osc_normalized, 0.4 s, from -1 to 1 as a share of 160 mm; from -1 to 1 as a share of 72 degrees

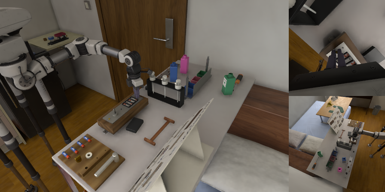R 740 253 62, 0 1 -100, 74 -67 0, 7. Base. Camera 1139 -515 679, -34 73 -59, 93 37 -7

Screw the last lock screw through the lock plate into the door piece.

[-0.003, 0.000, -0.001, -0.002, 0.002, -0.655, 1.00, 0.000, 0.000, 0.000]
